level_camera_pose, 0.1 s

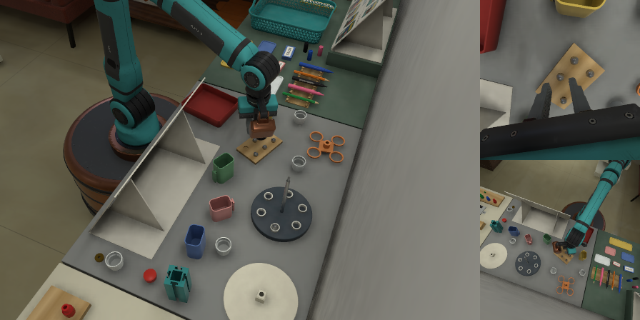R 72 869 828, 0 100 0, 99 0 13, 30. Base. Camera 932, 2 78 63, 100 -3 0
R518717457500600500599500513030 B500500500

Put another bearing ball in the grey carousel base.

R518719457
